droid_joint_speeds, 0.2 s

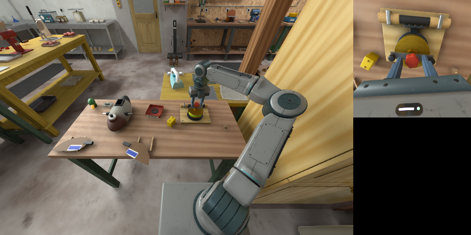R joints 47 60 92 94 -60 89 -142, 585 28 120, 0 1 -100, 17 -99 -1, 45. Torso joints 438. Camera 19 151 602, 68 0 -73, 1 -100 0

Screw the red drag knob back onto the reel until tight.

[-0.02, 0.09, 0.08, -0.03, -0.07, 0.11, -0.41, 0.89, -0.003]
